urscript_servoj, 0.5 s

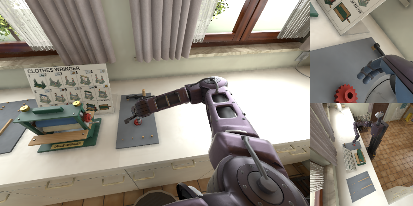R joints 80 47 -103 116 36 -67 85, 500 -127 53, 0 0 -100, 100 0 0, 50, tips 13 8 104, 20 71 105, 5 71 105, -8 34 55, -18 32 50. Torso joints 776. Base. Head -28 46. Camera 122 -40 564, 61 -32 -72, -47 -88 0
servoj([1.3988, 0.8122, -1.8020, 2.0177, 0.6302, -1.1706, 1.4838])
rq_move(96)
set_thumb([0.013, 0.008, 0.104])
set_index([0.020, 0.071, 0.105])
set_middle([0.005, 0.071, 0.105])
set_ring([-0.008, 0.034, 0.055])
set_little([-0.018, 0.032, 0.050])
set_torso([0.776])
set_base([0.000, 0.000, 0.0000])
set_head([-0.4874, 0.8031])

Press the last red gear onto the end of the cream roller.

servoj([1.3212, 0.7897, -1.8131, 1.9524, 0.5539, -1.1160, 1.4959])
rq_move(169)
set_thumb([0.013, 0.020, 0.104])
set_index([0.020, 0.059, 0.105])
set_middle([0.005, 0.059, 0.105])
set_little([-0.017, 0.032, 0.050])
